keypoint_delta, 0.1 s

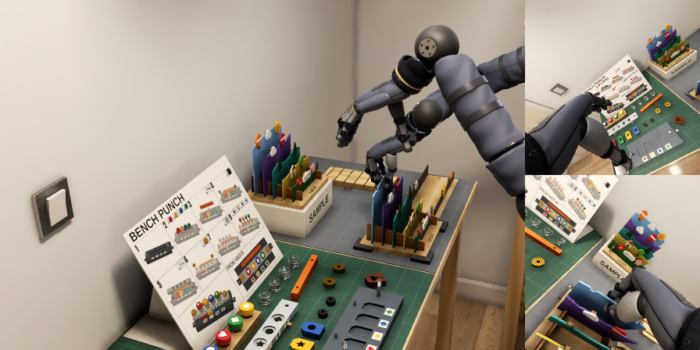R 271 774 1558, 0 100 1, -92 0 39, 0, tips 14 36 125, 21 51 126, 4 52 124, -12 50 122, -27 50 110. L 194 498 1178, 0 100 0, 89 0 -45, 96, tips 15 12 123, 21 -106 124, 4 -106 125, -13 -107 122, -28 -104 102. Base. Camera 929, -2 43 90, 100 4 0

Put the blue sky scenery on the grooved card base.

R500497500504500498495500502t500498500i500504501m500504500r500504500l500504500 L500500500 B500500500
